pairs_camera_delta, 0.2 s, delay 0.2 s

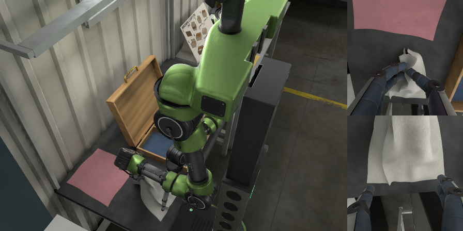R -14 370 1442, 0 69 73, 45 -65 61, 126, tips 0 -75 146, 12 74 146, -12 74 147. L -167 285 1467, 0 69 73, 45 -65 62, 0, tips 0 9 146, 12 -5 148, -12 -6 147. Base. Camera 1357, 0 -69 -73

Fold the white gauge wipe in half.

R: grip=-1 thumb thumb_x=+0 thumb_y=+1 thumb_z=+0 index index_x=+0 index_y=+0 index_z=+0 middle middle_x=+0 middle_y=+0 middle_z=+0 | L: position x=+0 y=-3 z=-3 rotation rx=+0.0 ry=+0.1 rz=-0.1 thumb thumb_x=+0 thumb_y=-24 thumb_z=-14 index index_x=+0 index_y=+20 index_z=-10 middle middle_x=+0 middle_y=+18 middle_z=-9 | base forward=+0 left=+0 turn_left=+0.0
